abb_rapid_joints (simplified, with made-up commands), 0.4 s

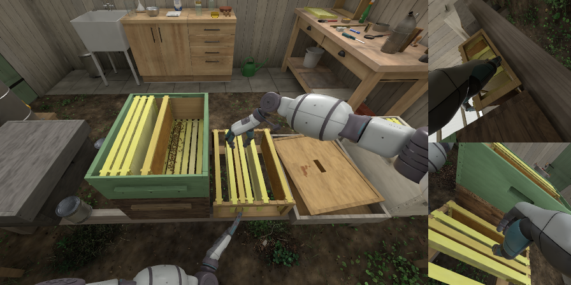R joints 92 41 -85 81 108 -57 -63, 741 -122 791, -1 0 -100, -2 100 0, 38, tips 22 29 153, 30 88 154, 6 88 154. L joints 38 27 -91 87 -84 -67 29, 464 2 552, 94 33 -3, -33 94 7, 35, tips 72 -128 92, 37 -177 120, 7 -190 126. Torso joints 463. Base. Head 0 49. Camera 203 0 1420, 66 0 -75, 0 -100 0
T_ROB_R: MoveAbsJ [91.8,40.6,-85.0,81.1,107.8,-56.6,-63.0], v10, fine, tool0;
T_ROB_R: g_MoveTo 38.2;
T_ROB_R: Set_thumb [21.6,28.9,152.8];
T_ROB_R: Set_index [29.7,87.5,154.2];
T_ROB_R: Set_middle [5.7,87.5,154.1];
T_ROB_L: MoveAbsJ [38.2,27.4,-90.9,87.2,-84.2,-67.0,28.7], v10, fine, tool0;
T_ROB_L: g_MoveTo 35.2;
T_ROB_L: Set_thumb [71.9,-127.9,91.7];
T_ROB_L: Set_index [37.2,-177.4,119.8];
T_ROB_L: Set_middle [6.5,-189.7,126.0];
Set_torso [463.3];
Set_base [0.0,0.0,0.0];
Set_head [0.0,48.7];

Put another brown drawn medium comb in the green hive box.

T_ROB_R: MoveAbsJ [86.4,37.5,-85.6,74.3,107.9,-53.1,-69.6], v300, fine, tool0;
T_ROB_R: g_MoveTo 38.6;
T_ROB_R: Set_thumb [21.7,29.0,152.8];
T_ROB_R: Set_index [30.2,87.7,154.3];
T_ROB_R: Set_middle [5.7,87.7,154.0];
T_ROB_L: MoveAbsJ [38.1,27.4,-90.9,87.1,-84.3,-67.0,28.7], v10, fine, tool0;
T_ROB_L: g_MoveTo 34.7;
T_ROB_L: Set_middle [5.8,-189.2,126.6];
Set_base [-0.1,0.0,0.0];
